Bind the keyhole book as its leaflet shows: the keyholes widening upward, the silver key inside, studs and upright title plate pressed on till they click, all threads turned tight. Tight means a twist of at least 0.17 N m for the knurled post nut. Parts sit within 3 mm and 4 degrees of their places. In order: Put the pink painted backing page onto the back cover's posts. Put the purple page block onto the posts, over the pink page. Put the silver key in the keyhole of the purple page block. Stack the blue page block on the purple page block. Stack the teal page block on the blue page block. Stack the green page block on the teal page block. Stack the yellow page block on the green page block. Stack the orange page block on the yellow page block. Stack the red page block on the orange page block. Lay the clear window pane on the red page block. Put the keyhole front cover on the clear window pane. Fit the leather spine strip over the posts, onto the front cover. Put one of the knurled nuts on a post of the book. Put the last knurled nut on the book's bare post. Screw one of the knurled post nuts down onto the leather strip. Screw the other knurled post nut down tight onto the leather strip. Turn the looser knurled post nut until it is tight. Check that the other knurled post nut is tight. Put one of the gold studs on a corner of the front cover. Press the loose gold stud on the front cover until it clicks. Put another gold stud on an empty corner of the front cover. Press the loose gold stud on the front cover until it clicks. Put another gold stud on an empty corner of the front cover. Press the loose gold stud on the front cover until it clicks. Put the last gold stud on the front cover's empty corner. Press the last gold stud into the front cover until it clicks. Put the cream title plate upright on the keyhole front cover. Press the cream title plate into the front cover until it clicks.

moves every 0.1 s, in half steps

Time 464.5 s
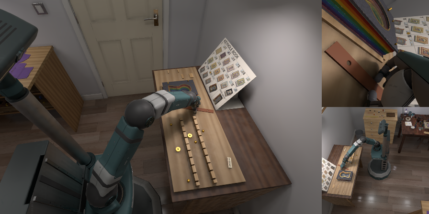C550 R555698405528595489536500593011t517528606i518563608m506544566e482604326

R502482499i501493498m500500497
R500474498t500501499i501495498m500501498
R500466500i501495499m500501500
R500460500t499500499m500500502
R500460500
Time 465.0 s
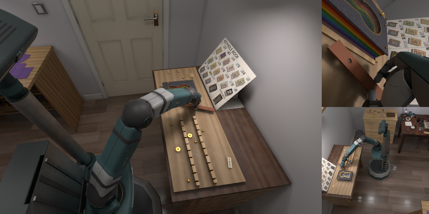C550 R555690405528595489536500593011t518528606i518563608m506545565e480601324

R500470500i500496498
R500484500
hold
hold
hold
hold
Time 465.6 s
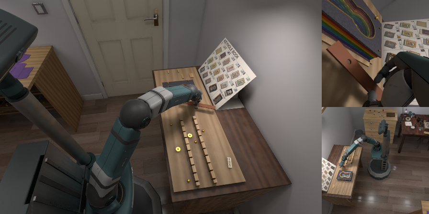C550 R555686405528595489536500593011t517527607i518562608m506544566e479600323

R494490515498496500500
R488476534499490498500
R481462555499486496500
R474452568499482494500
R467446577497480493500
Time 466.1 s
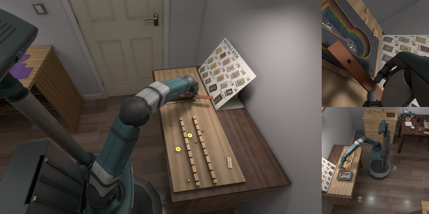C550 R551677417532594491525500597011t517527607i518562608m506544566e478601326

R462448581497480493500
R459452585499480494500
R453458585499480494500
R449466586501482496500
R445474586501484496500
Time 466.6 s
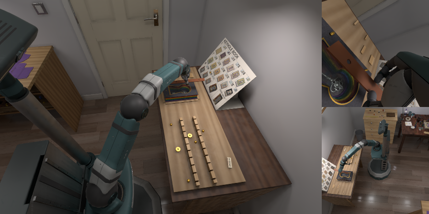C550 R539666440538593496507501600011t517527607i518562608m506544566e476608336

R444478581501484496500t500502499m500500501
R446480573500486498500
R456484557502488499500
R468490540502492499500
R481492520
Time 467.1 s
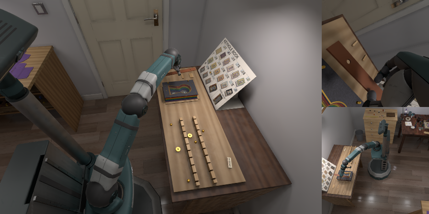C550 R528662455540592501497500600011t518527607i518562608m506544567e474618346

hold
hold
hold
R500514500
R500528500500498500500
R500536500
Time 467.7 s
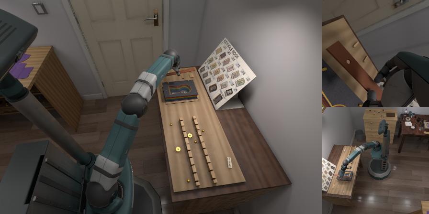C550 R528665455540592501496500600011t518527607i518562608m506544567e473618346

R500534498500498498500
R500536498
R500536498
R500534500
R500528500500498498500
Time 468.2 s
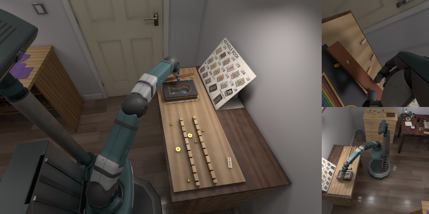C550 R528674455541591502496500600011t518527607i518562608m506544567e473618346

R498518500
hold
hold
hold
R499502498
R497504497
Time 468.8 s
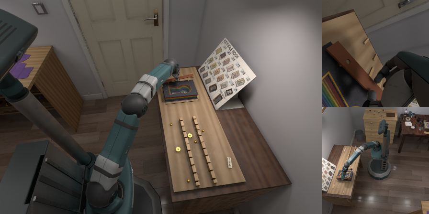C550 R528677455541591502495500600011t518527607i518562608m506544567e473618346

hold
hold
R500506500
R500512500
R500514500t499501499
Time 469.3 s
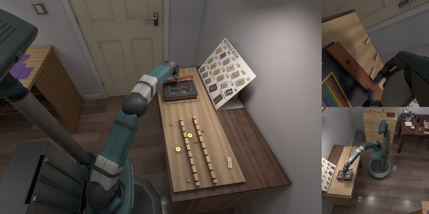C550 R528678455541591502495500600011t518527607i518562608m506544567e473618346

R500514498
R500514498
R500514500
R502514500
R502512500
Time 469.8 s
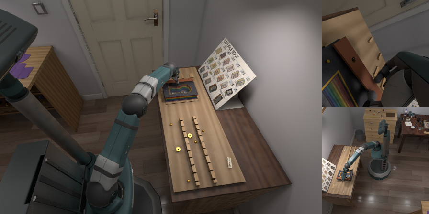C550 R528682455541591502495500600011t517527607i518562608m506544567e473619347

R500510498
R500510500t499502499i501495498
Rt499503499m500500499
Ri501494497m500500498
R502508500t500504498m500500497
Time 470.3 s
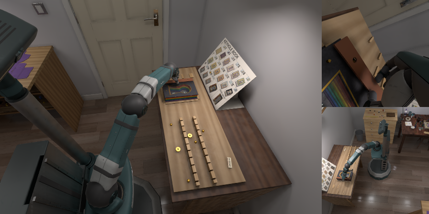C550 R528682455541591503495500600011t517528607i518562608m506544566e473619347

R504512501t500504498i501493497m500501498
R508514502m500501498
hold
hold
hold
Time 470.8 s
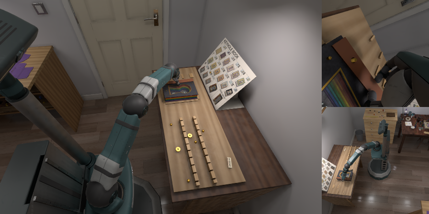C550 R529684455541591502495500600011t517528608i518562608m506545563e474620347

Rt500503497i501495498
Rt500501498i501497499m500500501
Rm500499502
Rm500499503
hold
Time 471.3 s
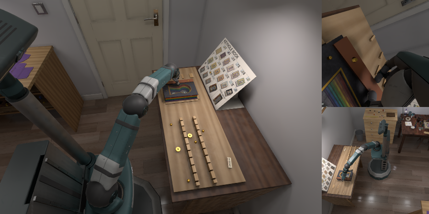C550 R528684455541591502495500600011t517528607i518562608m506544565e474620347

hold
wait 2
R500504500
R500508500m500500501
R500508498t500500499i500499500
Rt500499500i500501500m500500499
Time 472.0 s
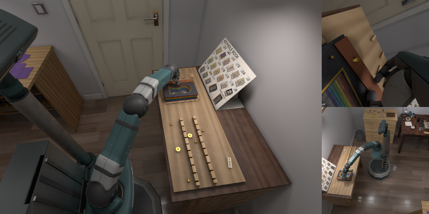C550 R528685455541591502495500600011t517527607i518562608m506544566e474620347

Rt500496501i500503500m500500499
Rt500494502i500506500
Rt500496500i499509500m500499504
Ri498507500m500500506
Ri499502500m500500506
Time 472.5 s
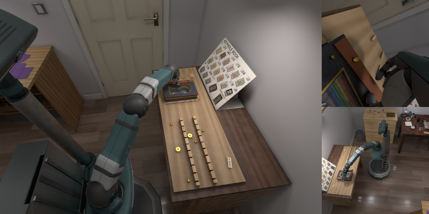C550 R529685455541591502495500600019t516523607i517571608m506543569e474620347

R500500500t500499499m500500504
Rm500500503
hold
Rt501501500
hold
R500496500t500501501
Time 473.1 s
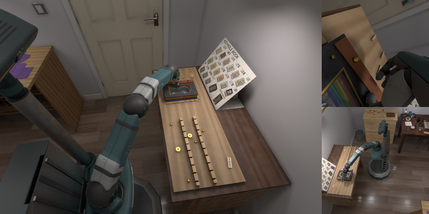C550 R529685455541591502495500600019t517523606i517570608m506544574e474620347

R500486500
R500474500
R500462500
R500456500
R500460500
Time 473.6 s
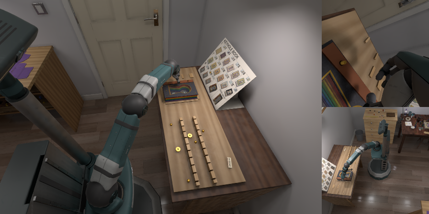C550 R528677455541591502495500600019t517523607i517570608m506544574e474619347

R500470498
R500484498
hold
hold
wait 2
Rt513507503i499507503m500500505
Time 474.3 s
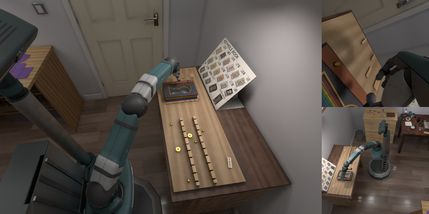C550 R528674455541591502495500600019t517523607i517570608m506544574e473618346

Rt536524500i500528510m498510532
Rt547543489i502554502m497553551
Rt535556475i508559487m498597528
Rt507557467i508541480m500596492
Rt491540473i507518486
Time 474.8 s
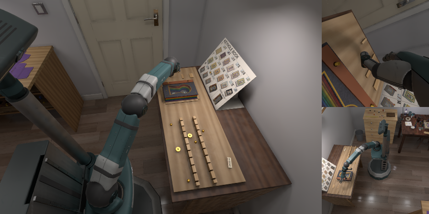C550 R528674455541591502495500600037t571583586i523637603m503634618e473618346

Rt491519485i504504496m501511492
Rt495502500i499489510m500495504
Rt497486511i491461526m499454520
Rt488471516i490430527m500412500
Rt477460509i496421512m502409463
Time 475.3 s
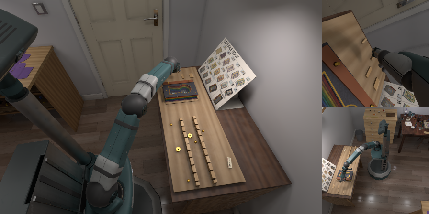C550 R528674455541591502495500600000t556588586i517603625m503597625e473618346

Rt467459496i500448501m503447454
Rt475471493
Rt486485494m501497492
Rt496495498m500499494
R503500497t498498499m500500495
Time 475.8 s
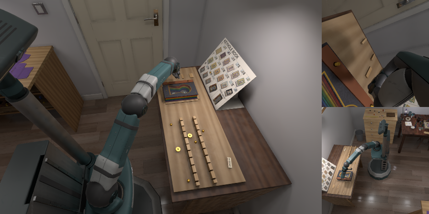C550 R528674455541591502495500600000t524547581i517552626m506543578e473618346

R509500480500504502500t497497499i500496499
R518500459501510504500
R526502432502518509500
R533504411504524511500
R534504399503526513500
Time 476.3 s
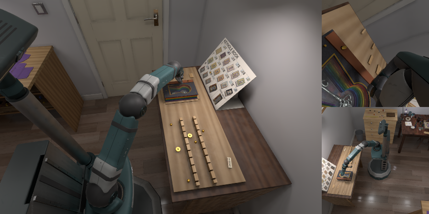C550 R534675442536593499507498600000t521544580i517548625m506544575e474609338

R533502395503528513500
R529502394503528513500
R527504393503528513500
R524504391503528513500
R520504390503530513500
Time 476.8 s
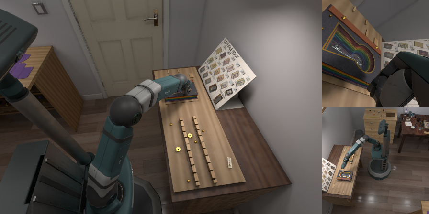C550 R540676414525597495533497594000t521544580i517548625m506544575e472596322

R516504389503530513500
R512504388503530513500
R508504387505532512500
R504504388505532512500
R500504389505532512500
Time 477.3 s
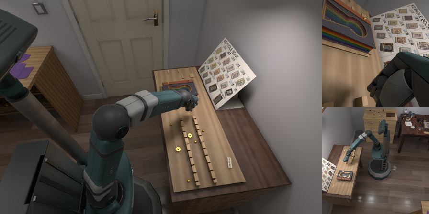C550 R542678385512599495559497581000t521544580i517548625m506544575e466587306

R495504390505532514500
R489504390505532512500
R487504398505530512500
R488504419504526509500
R493502443503518507500
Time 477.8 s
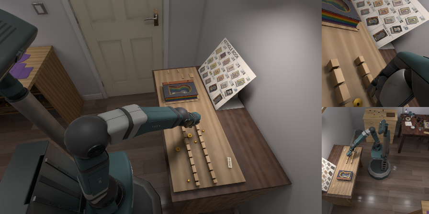C550 R538679359501600500579499562000t521544580i517548625m506544575e456582293

R497502469
R501500488500502502500
R503500497
hold
R500500498500500500500
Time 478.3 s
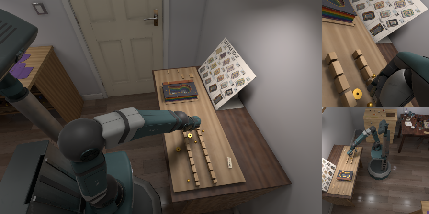C550 R537679355500600500581500558000t521544580i517548625m506544575e455582291

hold
R502508500
R502526500
R504540501
R504544501
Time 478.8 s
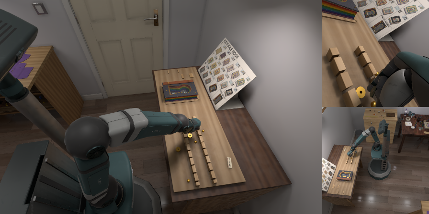C550 R538685355500600500581500558000t521544580i517548625m506544575e457582293

R502538500
R500526500
R500518500
R500516500
R500512500
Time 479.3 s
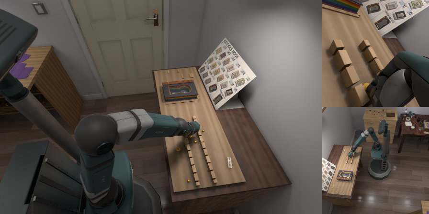C550 R538692356500600500581500558000t521544580i517548625m506544575e461583296

hold
R501502506
R504502517500498500500
R506500526500496500500
R505500530500494500500i500502501
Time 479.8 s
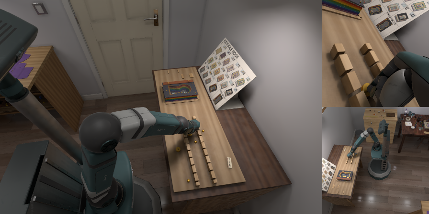C550 R539692359500600500580500560000t521544580i517547624m506544575e463584298

R504500534500494498500
R503502540500494500500
R499502547500492500500
R495500554500490500500i499502501
R493500556500490500500i499503501
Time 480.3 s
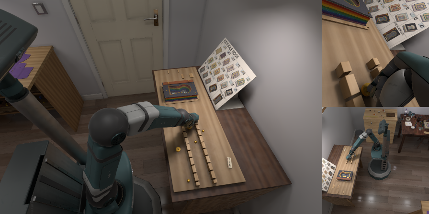C550 R539692371500600499575500566000t521544580i517547624m506544575e466586303

R493502556500490500500
R493502556502490500500
R492502558502492500500
R493502556502492500500i499503501
R494502552500492500500
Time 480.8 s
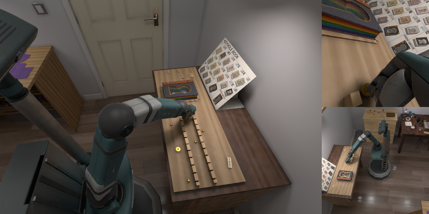C550 R538692385500600500570500572000t521544580i517548624m506544575e469589310

R494502552500492500500
R494502550500492500500
R493502548502494499500
R494502542502494499500
R495502530500496500500
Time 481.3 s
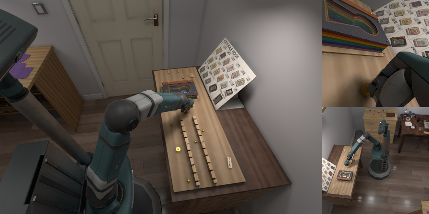C550 R536692397500600500565500576000t521544580i517548625m506544575e471593316

R496502516
R497494503
R500478500
R500466500i500501500
R500464500i500498500
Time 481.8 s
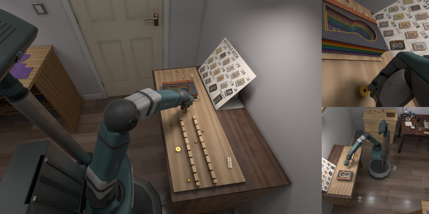C550 R536687398500600500565500576000t521544580i517549625m506544575e471592315

R500474500
R500488500
hold
hold
R510496482500504500500
